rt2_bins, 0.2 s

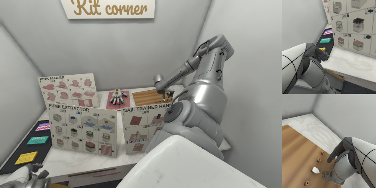R 295 -702 76, 0 0 -100, -61 -79 0, 14, tips 15 30 134, 16 73 136, 7 47 80, -10 43 71. L 468 134 133, 0 0 -100, -100 0 0, 104, tips 9 10 133, 25 -112 135, 6 -113 135, -11 -113 131. Base. Head -53 41. Camera 104 -70 660, 45 -60 -66, -80 -61 0

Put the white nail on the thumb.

0 134 126 122 128 128 128 219 128 128 128 128 128 128 128 128 128 128 128 128 128 128 128 128 128 128 0 128 128 128 128 128 128 128 128 128 128 128 128 128 128 128 128 128
